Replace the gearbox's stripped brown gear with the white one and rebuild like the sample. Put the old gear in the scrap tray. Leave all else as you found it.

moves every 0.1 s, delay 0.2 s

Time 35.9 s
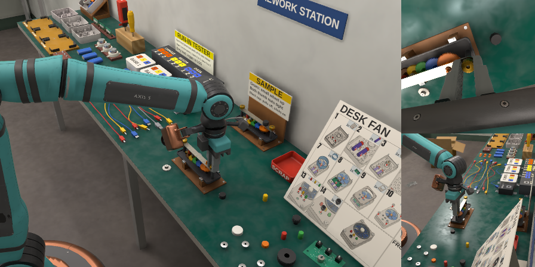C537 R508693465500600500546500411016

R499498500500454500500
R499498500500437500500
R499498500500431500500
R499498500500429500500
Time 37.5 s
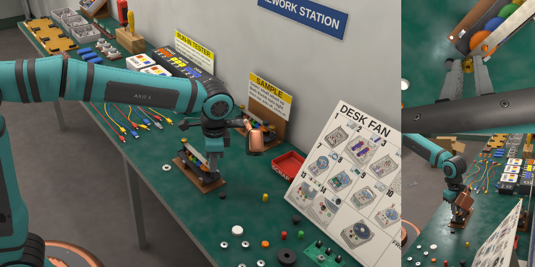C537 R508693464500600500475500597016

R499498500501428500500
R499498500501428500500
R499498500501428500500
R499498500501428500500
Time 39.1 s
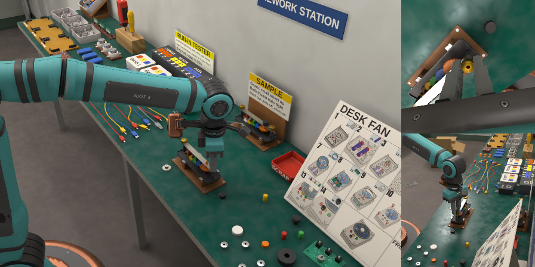C537 R508693464500600500506500400016

hold
R498491499500504500500
R498485497500508500500
R496487489500514500500
R495495481500519500500
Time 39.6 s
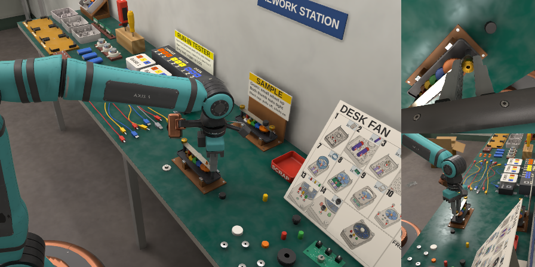C537 R508691464500600500504500400016

R493507475500523500500
R493514473500525500500
R493520474499525500500
R494523476499525500500
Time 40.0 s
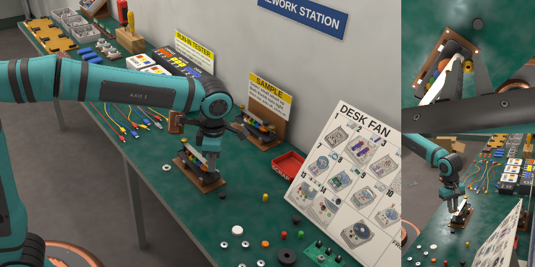C537 R507691458500600500482500402016

R494525479499525500500
R494527481500525500500
R495528484500525499500
R496529488500525499500
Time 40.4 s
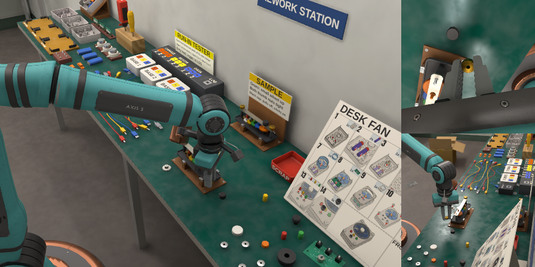C537 R505699450500600500454500411016

R497525492500523499500
R498519496500520500500
R498511498500513500500
R499506499
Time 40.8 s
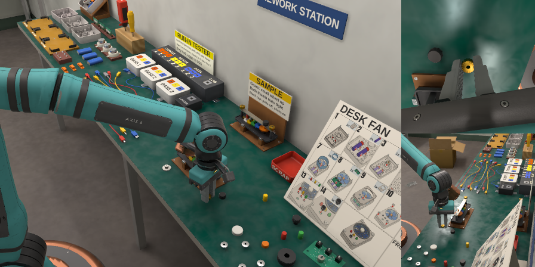C537 R504708446500600500431500427016

R499502500
R499500500500500500514
hold
hold
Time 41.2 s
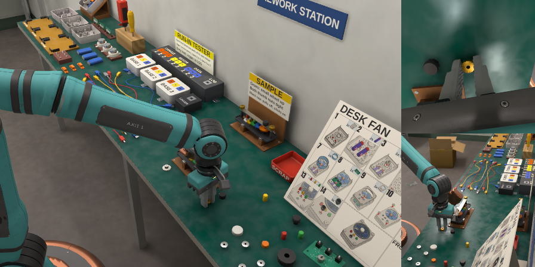C537 R504711446500600500425500433020

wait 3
R499488500
R499477500
R499463500
R498456501500501500497
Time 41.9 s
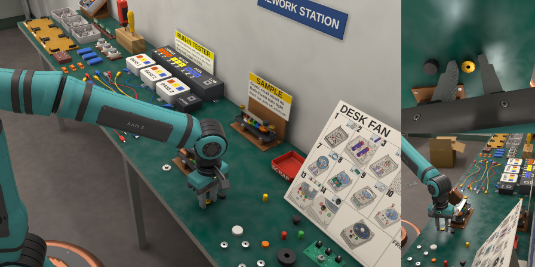C537 R504710446500600500426500433030

R496456508500507500500
R492461517500515500500
R487466534500521500500
R482469547500524500500
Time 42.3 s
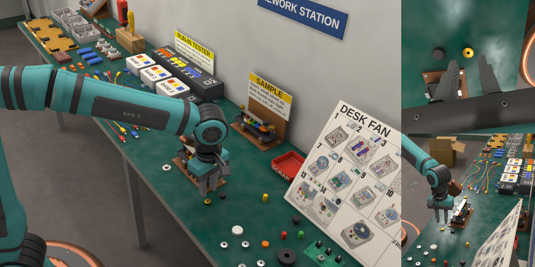C537 R504696447500600500423500436027

R478471558500525499500
R476475563500525500500
R475479565501525500500
R475482566501525500500
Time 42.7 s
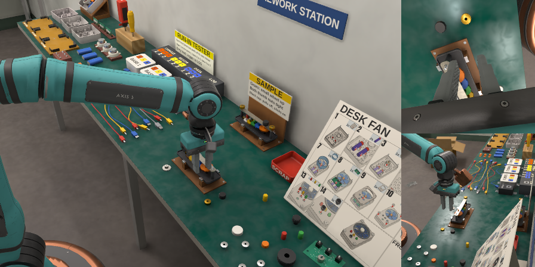C537 R498686463500600499409500459027

R475486565501525500500
R476490563501525500500
R481499551501524500500
R486509537501522500500
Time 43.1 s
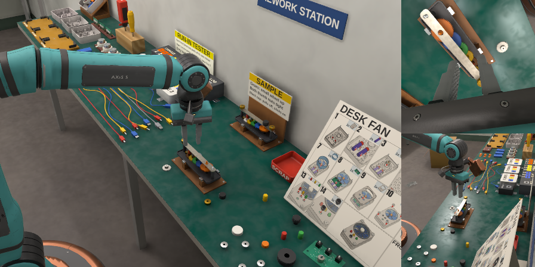C537 R490681484500600499401500487027

R492522520501515500500
R496532509
R498532502
R498526500
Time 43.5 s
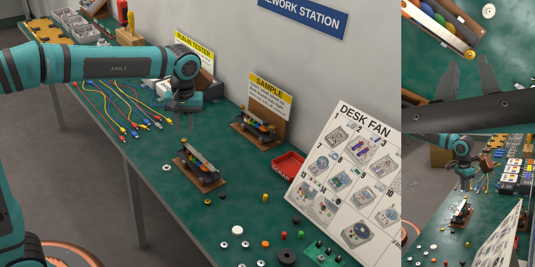C537 R486684496500600500401500511027

R499516500
R499509500500502500500
R499503500500514500500
R499500500500529500500
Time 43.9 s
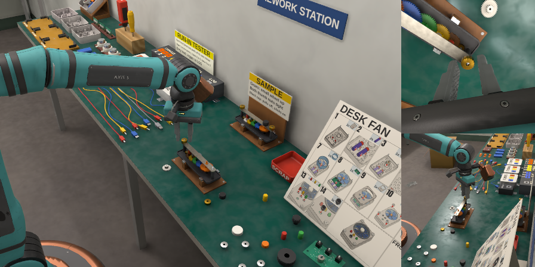C537 R485693497500600500401500511027

R499499499500547500500
R499499499500560500500
R499499499499568500500
R499499500499572500500
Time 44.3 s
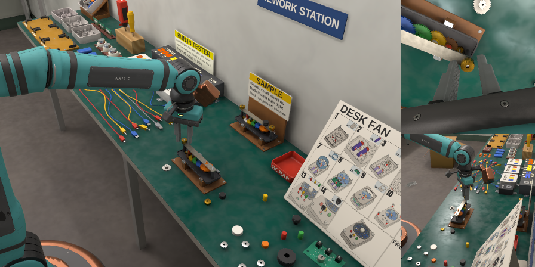C537 R485694497500600500411499545027

R499499500499572499500
R499499500500572499500
R499499500500572499500
R499498500500572500500
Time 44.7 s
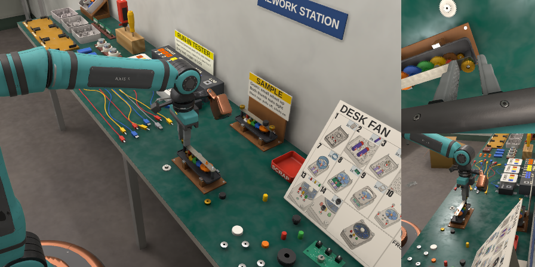C537 R485694497500600500473500596027

R499499500500572500500
R499499500500572500500
R499499500500572500500
R499498500500572501500
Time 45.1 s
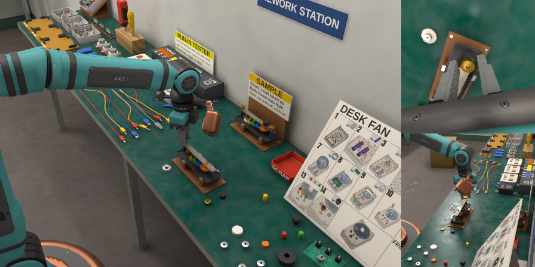C537 R485694497500600500553499585027

R499499500500572501500
R499499499500572501500
R499499499500572500500
R499498499500571500500
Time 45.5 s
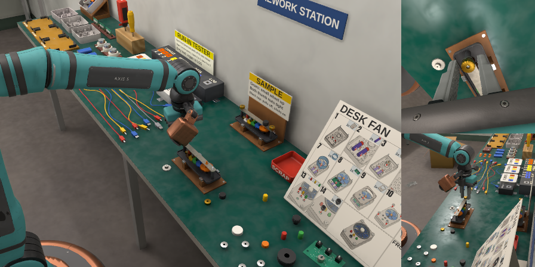C537 R485694497500600500598500517027

R499498500500563500500
R499499500500552501500
R499499500500533501500
hold
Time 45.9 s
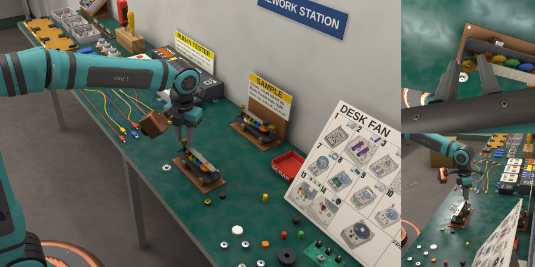C537 R485694497501600500582500443027

R499499500500505500500
hold
hold
hold
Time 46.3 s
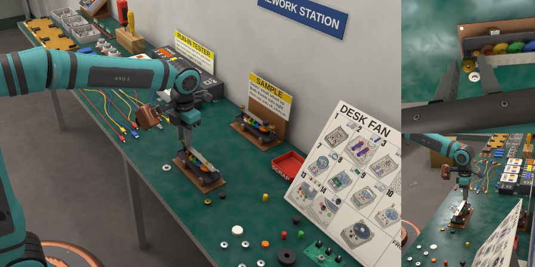C537 R485694497500600500568500426027

R499499499500500500473
hold
hold
hold
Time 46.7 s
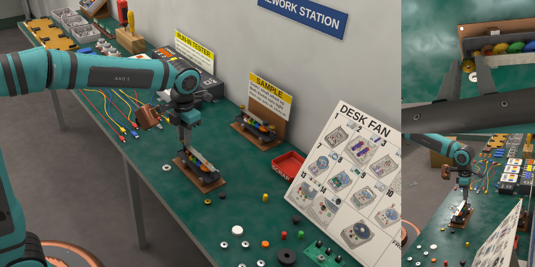C537 R485694497500600500568500426017

R499498500500488500500
R499498500500465500500
R499498500500444500500
R499498500500433500500
R499498499500429500500
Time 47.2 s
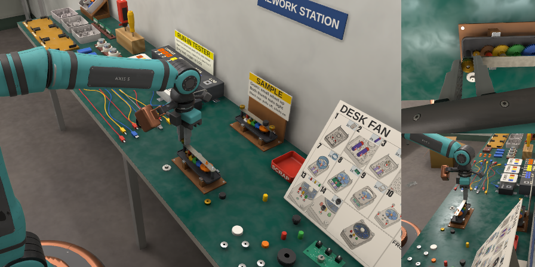C537 R485694497500600500582500443017

R499498499500428499500
R499498499500428499500
R499498499500428499500
R499498500500428500500
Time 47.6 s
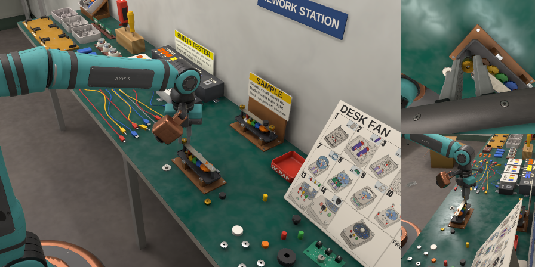C537 R485694497500600500598500520016

R499498500500428500500
R499498500500428500500
R499498500501428500500
R499498500501428500500
